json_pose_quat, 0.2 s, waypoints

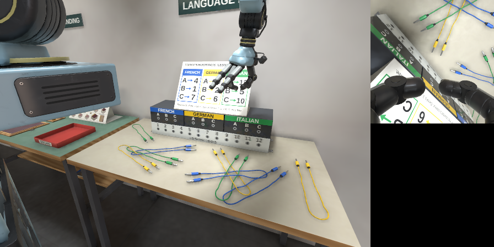R 753 -67 344, 1 12 -99, -94 33 3, 17, tips 0 -21 158, 30 125 157, 0 19 160, -30 125 157. Base. Camera 5 -466 501, 66 66 -36, 70 -72 -2
{"arm": {"position": [0.753, -0.067, 0.344], "rotation": [0.037, -0.577, 0.814, 0.047], "gripper": 0.017, "thumb": [0.000, -0.021, 0.158], "index": [0.030, 0.125, 0.157], "middle": [0.000, 0.019, 0.160], "ring": [-0.030, 0.125, 0.157]}, "base": [0.000, 0.000, 0.000]}

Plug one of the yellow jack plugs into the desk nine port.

{"arm": {"position": [0.752, -0.067, 0.326], "gripper": 0.016, "thumb": [0.000, -0.020, 0.158], "index": [0.030, 0.124, 0.157], "middle": [0.000, 0.018, 0.160], "ring": [-0.030, 0.124, 0.157]}}
